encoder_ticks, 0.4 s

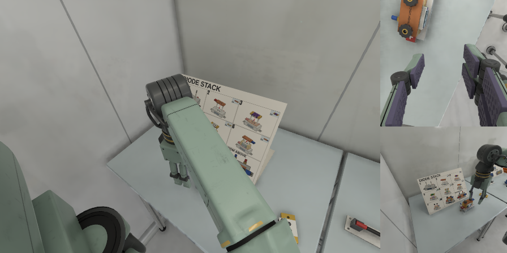R joints 74 115 -47 130 -43 102 137, 475 25 186, 1 0 -100, -91 -42 -1, 50. Torso joints 601. Base. Camera 322 -221 612, 45 59 -67, 72 -68 -11
2885,3355,1514,3528,1557,3206,3604,50,601,0,0,2048

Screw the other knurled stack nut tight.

2888,3355,1518,3530,1565,3208,3607,50,601,0,0,2048
